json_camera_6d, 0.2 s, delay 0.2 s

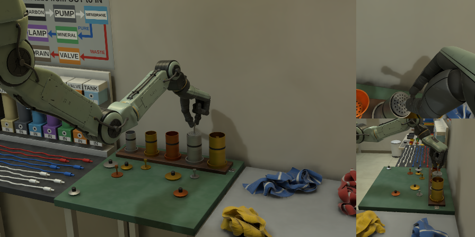R 61 11 1985, 7 92 38, 76 -30 58, 0, tips 19 41 148, 22 67 150, 8 54 76, -13 52 68. Base. Camera 895, -4 -93 -36
{"arm": {"position": [0.061, 0.011, 1.985], "rotation": [-0.650, -0.252, 0.717, 0.757, -0.296, 0.582], "gripper": 0.000, "thumb": [0.019, 0.041, 0.148], "index": [0.022, 0.067, 0.150], "middle": [0.008, 0.054, 0.076], "ring": [-0.013, 0.052, 0.068]}, "base": [0.000, 0.000, 0.000]}

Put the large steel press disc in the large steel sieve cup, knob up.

{"arm": {"position": [0.061, 0.013, 1.986], "rotation": [-0.650, -0.252, 0.717, 0.757, -0.297, 0.582], "gripper": 0.000, "thumb": [0.022, 0.053, 0.144], "index": [0.024, 0.055, 0.146], "middle": [0.008, 0.054, 0.076], "ring": [-0.013, 0.052, 0.068]}, "base": [0.000, 0.000, 0.000]}
